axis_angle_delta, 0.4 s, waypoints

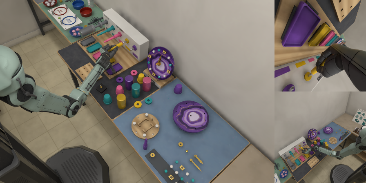R 731 350 115, 97 23 -9, -24 83 -50, 0, tips 19 49 147, 30 62 148, 7 75 152, -13 51 67. Base. Camera 131 -614 1210, 36 44 -82, 78 -63 1

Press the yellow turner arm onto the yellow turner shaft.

position: 3.1 0.0 0.0; rotation: 0.07 0.47 0.88 0.9; thumb: 0.0 1.7 -0.6; index: -0.1 -0.4 -0.2; middle: 0.0 -1.7 -0.7; ring: 0.0 -0.1 0.1
base: 0.0 0.0 0.0
